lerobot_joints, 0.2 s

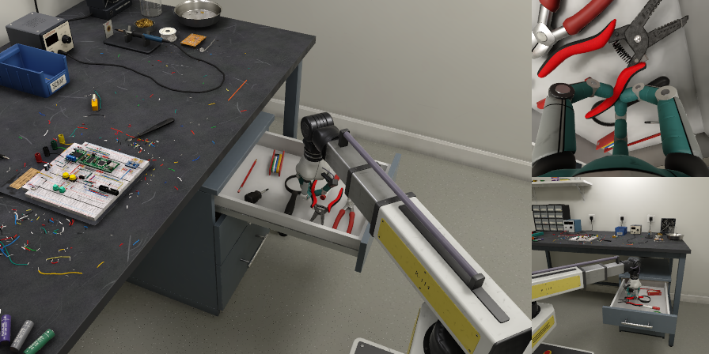R joints 44 106 102 0 -90 -71, 519 -450 45, 1 0 -100, 89 46 0, 7, tips 0 -19 132, 5 4 131, -8 5 130. Torso joints 301. Camera 203 690 1106, 28 -71 -65, -92 -39 2
{"j1.pos": 43.8, "j2.pos": 106.2, "j3.pos": 101.9, "j4.pos": 0.0, "j5.pos": -89.6, "j6.pos": -71.0, "grip.pos": 5, "thumb_x.pos": 0.0, "thumb_y.pos": -18.8, "thumb_z.pos": 132.2, "index_x.pos": 5.4, "index_y.pos": 4.2, "index_z.pos": 131.3, "middle_x.pos": -7.5, "middle_y.pos": 5.0, "middle_z.pos": 130.4, "t1.pos": 300.6}

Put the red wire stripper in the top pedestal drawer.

{"j1.pos": 43.8, "j2.pos": 106.2, "j3.pos": 101.9, "j4.pos": 0.0, "j5.pos": -89.6, "j6.pos": -71.0, "grip.pos": 0, "thumb_x.pos": 0.0, "thumb_y.pos": -5.4, "thumb_z.pos": 122.5, "index_x.pos": 0.5, "index_y.pos": -5.8, "index_z.pos": 125.3, "middle_x.pos": -4.3, "middle_y.pos": -4.9, "middle_z.pos": 124.4, "t1.pos": 281.2}
